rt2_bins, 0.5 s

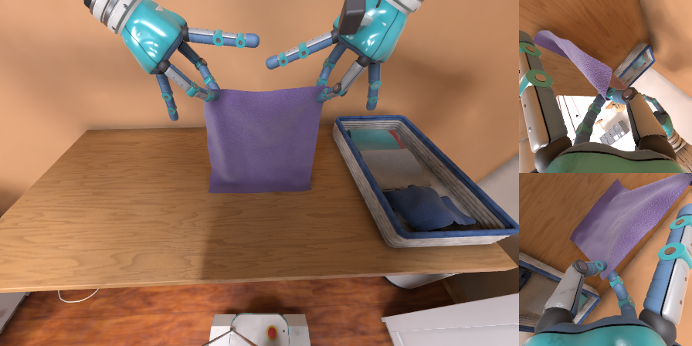R 462 -103 210, 13 38 -92, 99 1 14, 0, tips 0 -6 122, 98 0 106, 0 7 121, -98 0 106. L 462 76 214, 11 -63 -77, 99 0 13, 0, tips 0 6 122, 98 0 107, 0 -7 122, -99 0 106. Base. Head 0 48. Camera 155 0 353, 67 0 -74, 0 -100 0

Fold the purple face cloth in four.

0 150 126 110 128 119 128 255 128 128 128 128 128 128 128 128 128 128 128 128 151 126 110 128 120 129 255 128 128 128 128 128 128 128 128 128 128 128 128 128 128 128 128 128
